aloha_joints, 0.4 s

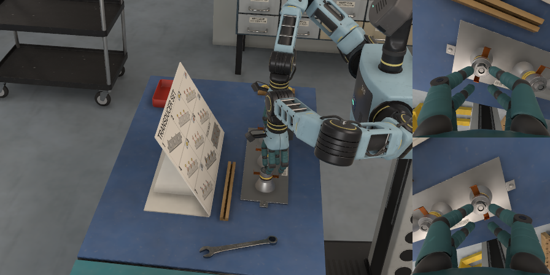R joints -49 146 56 127 -67 65 14, 353 -103 85, 0 -1 -100, -45 -89 0, 24, tips 19 -20 131, 19 20 131, -19 20 131, -19 -20 131. L joints 118 43 -114 124 -75 76 -4, 376 125 84, 0 0 -100, 19 -98 0, 24, tips 19 20 131, 19 -20 131, -19 -20 131, -19 20 131. Torso joints 591. Base. Camera 565 1517 1164, 1 -82 -58, -100 -2 2
[2.063, 0.749, -1.986, 2.160, -1.311, 1.326, -0.070, 0.22, 0.019, 0.020, 0.131, 0.019, -0.020, 0.131, -0.019, -0.020, 0.131, -0.019, 0.020, 0.131, -0.863, 2.548, 0.979, 2.209, -1.168, 1.143, 0.246, 0.22, 0.019, -0.020, 0.131, 0.019, 0.020, 0.131, -0.019, 0.020, 0.131, -0.019, -0.020, 0.131, 0.591, 0.000, 0.000, 0.000]

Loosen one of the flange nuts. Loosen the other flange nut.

[1.997, 0.823, -1.934, 2.156, -1.355, 1.386, -1.231, 0.22, 0.019, 0.021, 0.131, 0.019, -0.021, 0.131, -0.019, -0.020, 0.132, -0.019, 0.020, 0.132, -0.922, 2.579, 1.017, 2.133, -1.180, 1.166, 1.352, 0.22, 0.019, -0.021, 0.131, 0.019, 0.021, 0.131, -0.019, 0.020, 0.131, -0.019, -0.021, 0.131, 0.592, 0.000, 0.000, 0.000]
